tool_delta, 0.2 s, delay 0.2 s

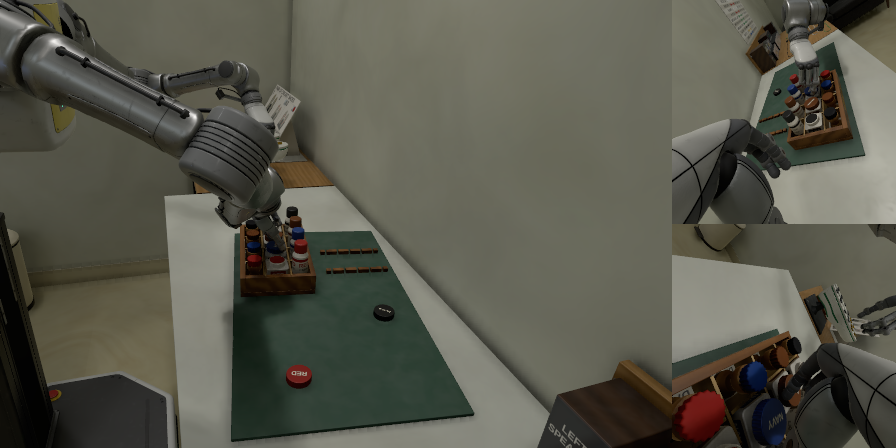R -113 538 1014, 39 90 20, -48 1 88, 34, tips 13 16 134, 16 86 136, 7 47 80, -11 44 71. L -210 425 1369, 0 100 0, -64 0 77, 60, tips 12 -13 134, 26 -89 136, 7 -89 135, -11 -44 71. Base. Camera 636, 3 43 90, 100 -7 0

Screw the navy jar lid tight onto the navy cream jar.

R498496498478501457501t500500500i500501500m500500500r500500499 L499501500500500500501t500500500i500500500m500500500r500500500 B500500499
